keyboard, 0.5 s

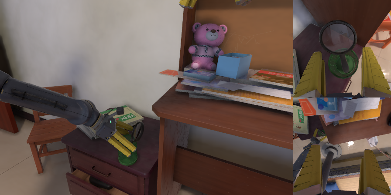R 155 -41 470, 0 100 0, 70 0 -72, 110. L -58 449 597, 74 66 16, 16 5 -99, 104. Camera 538, 0 39 92, 100 -1 0

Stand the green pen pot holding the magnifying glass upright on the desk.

L> a9 f16 s1 k4 q3 j8 x1
